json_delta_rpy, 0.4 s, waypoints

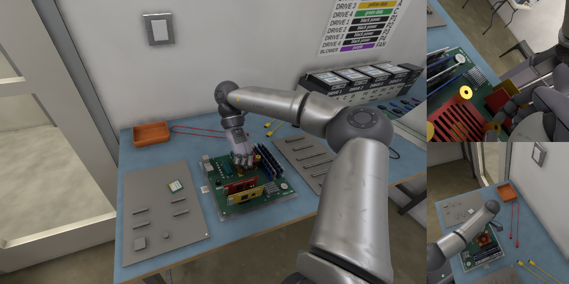R 402 -299 59, 0 -1 -100, -98 18 -1, 3, tips 15 27 90, 16 49 92, 5 37 53, -9 35 48. Base. Head -30 42. Camera 123 -43 477, 64 -37 -67, -50 -87 0

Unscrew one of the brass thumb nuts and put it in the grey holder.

{"arm": {"position": {"x": -2.0, "y": -3.5, "z": -0.6}, "rotation": {"roll": 0.2, "pitch": 0.3, "yaw": 60.3}, "grip": 0.00, "thumb": {"thumb_x": 1.3, "thumb_y": 15.4, "thumb_z": -8.7}, "index": {"index_x": 2.7, "index_y": -16.1, "index_z": -10.7}, "middle": {"middle_x": 0.0, "middle_y": -0.5, "middle_z": 0.6}, "ring": {"ring_x": 0.0, "ring_y": -0.1, "ring_z": 0.4}}, "base": {"forward": 0.0, "left": -0.2, "turn_left": 0.0}, "head": {"pan": -0.1, "tilt": 0.0}}
